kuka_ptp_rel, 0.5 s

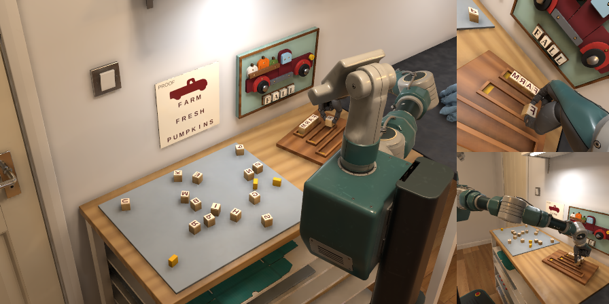R joints 83 85 -107 56 125 -43 -43, 445 -670 62, -9 -2 -100, 100 -1 -9, 12, tips 15 27 124, 15 63 125, 7 45 63, -10 42 56, -22 42 51. Torso joints 686. Base. Camera -325 937 1220, 48 -64 -60, -80 -61 0

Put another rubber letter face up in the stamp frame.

PTP_REL {A1 -1.59, A2 -1.76, A3 -0.14, A4 -2.93, A5 2.29, A6 0.35, A7 -1.27}
GRIP(0.0)
